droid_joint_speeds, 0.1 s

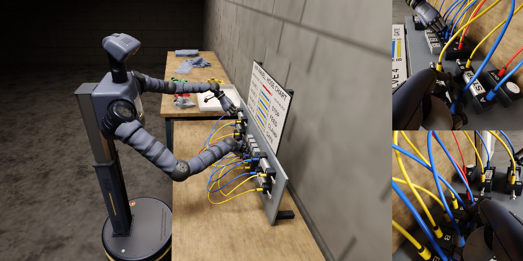R joints 52 25 -59 74 61 -40 -72, 686 -73 155, 70 -6 -71, -2 99 -10, 0, tips 19 36 105, 19 55 107, 6 43 71, -10 40 64, -21 39 57. L joints 52 46 -45 78 83 -53 -92, 686 279 243, 69 10 -72, -3 99 11, 0, tips 20 -37 105, 22 -57 107, 7 -43 70, -10 -41 63, -21 -39 56. Torso joints 784. Base. Camera 320 -1067 989, 7 84 -54, 100 -8 1

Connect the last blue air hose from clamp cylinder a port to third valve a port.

[-0.01, 0.02, 0.00, 0.06, -0.04, -0.01, 0.05, 1.00, 0.000, 0.000, 0.000, 0.000, 0.000, 0.000, 0.000, 0.000, 0.000, 0.000, 0.000, 0.000, 0.000, 0.000, 0.000, -0.02, 0.03, 0.01, 0.05, 0.00, 0.01, 0.03, 1.00, 0.000, -0.025, -0.024, 0.003, 0.022, -0.019, 0.000, 0.000, 0.000, 0.000, 0.000, 0.000, -0.005, -0.003, -0.016, 0.001, 0.000, 0.000, 0.00]
